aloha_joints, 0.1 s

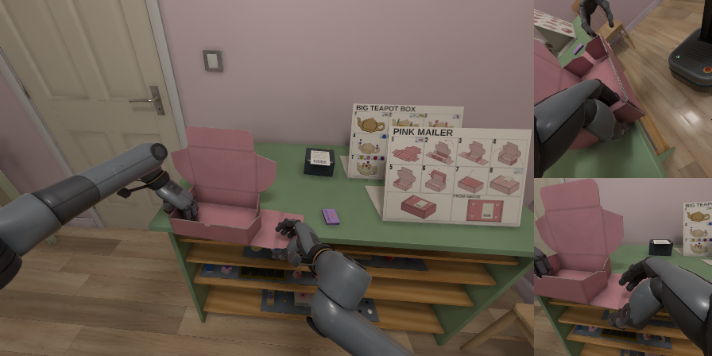R joints 5 38 -41 130 -9 -53 92, 520 -48 850, 36 60 -72, 93 -27 24, 55, tips 17 11 124, 27 83 125, 6 82 124, -16 83 121. L joints 66 55 -60 68 109 -80 -75, 635 254 819, 3 15 -99, 13 98 15, 4, tips 12 -37 122, 24 -55 123, 6 -58 122, -14 -59 120. Torso joints 549. Base. Camera 136 -3 1322, 82 -2 -57, -3 -100 0
[1.144, 0.952, -1.042, 1.191, 1.908, -1.403, -1.310, 0.04, 0.012, -0.037, 0.122, 0.024, -0.055, 0.123, 0.006, -0.058, 0.122, -0.014, -0.059, 0.120, 0.092, 0.658, -0.712, 2.261, -0.156, -0.919, 1.603, 0.57, 0.017, 0.011, 0.124, 0.027, 0.083, 0.125, 0.006, 0.082, 0.124, -0.016, 0.083, 0.121, 0.549, 0.000, 0.000, 0.000]

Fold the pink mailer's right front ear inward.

[1.138, 0.942, -1.048, 1.179, 1.903, -1.398, -1.317, 0.00, 0.019, -0.063, 0.110, 0.023, -0.042, 0.118, 0.006, -0.054, 0.121, -0.014, -0.056, 0.119, -0.061, 0.605, -0.676, 2.299, -0.340, -0.933, 1.693, 0.57, 0.017, 0.011, 0.124, 0.027, 0.083, 0.124, 0.006, 0.082, 0.124, -0.015, 0.082, 0.121, 0.548, 0.000, 0.000, 0.000]
